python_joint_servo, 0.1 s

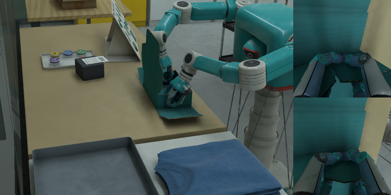R joints 91 29 -85 67 -72 86 99, 499 -90 827, -24 1 -97, -68 71 18, 2, tips 0 -8 121, 8 0 121, 0 8 121, -8 0 122. L joints 78 44 -76 99 -124 75 121, 557 142 822, 46 0 -89, 63 70 33, 4, tips 0 9 121, 8 0 121, 0 -8 120, -8 0 121. Torso joints 357. Base. Camera 1047 1610 1629, -23 -86 -45, -97 25 2
right.servo_j([1.584, 0.508, -1.490, 1.173, -1.262, 1.501, 1.724])
right.gripper.move(0.002)
right.move_thumb(0.000, -0.008, 0.121)
right.move_index(0.008, 0.000, 0.121)
right.move_middle(0.000, 0.008, 0.121)
right.move_ring(-0.008, 0.000, 0.122)
left.servo_j([1.355, 0.760, -1.318, 1.734, -2.171, 1.316, 2.110])
left.gripper.move(0.004)
left.move_thumb(0.000, 0.009, 0.121)
left.move_index(0.008, 0.000, 0.121)
left.move_middle(0.000, -0.008, 0.120)
left.move_ring(-0.008, 0.000, 0.121)
torso.move(0.357)
base.move(0.000, 0.000, 0.000)

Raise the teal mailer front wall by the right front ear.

right.servo_j([1.579, 0.504, -1.496, 1.173, -1.266, 1.499, 1.727])
right.gripper.move(0.001)
right.move_thumb(0.000, 0.002, 0.116)
right.move_index(-0.008, 0.000, 0.111)
right.move_middle(0.000, -0.007, 0.111)
right.move_ring(0.010, 0.000, 0.112)
left.servo_j([1.305, 0.775, -1.358, 1.840, -2.429, 1.302, 2.261])
left.gripper.move(0.000)
left.move_thumb(0.000, 0.004, 0.118)
left.move_index(-0.003, -0.003, 0.115)
left.move_middle(-0.001, 0.004, 0.113)
left.move_ring(0.001, -0.003, 0.116)
